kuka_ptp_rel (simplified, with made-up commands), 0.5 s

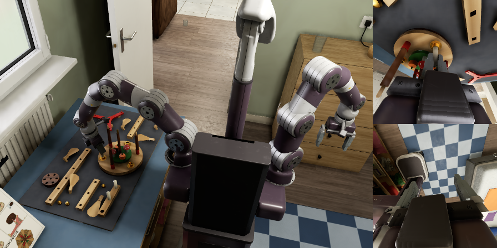R joints 51 0 6 127 1 47 -51, 233 -376 309, 0 0 -100, 0 -100 0, 94. L joints 82 44 17 86 18 41 42, 161 610 93, 19 -17 -97, 66 75 0, 12. Torso joints 666. Base. Camera -796 49 1166, 75 13 -65, 21 -98 5

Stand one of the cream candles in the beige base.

R: PTP_REL {A1 0.00, A2 -0.15, A3 0.04, A4 0.19, A5 -0.03, A6 -0.10, A7 0.02}
L: PTP_REL {A1 0.03, A2 0.82, A3 0.24, A4 -0.50, A5 0.18, A6 -0.49, A7 -0.28}
L: GRIP(0.0)
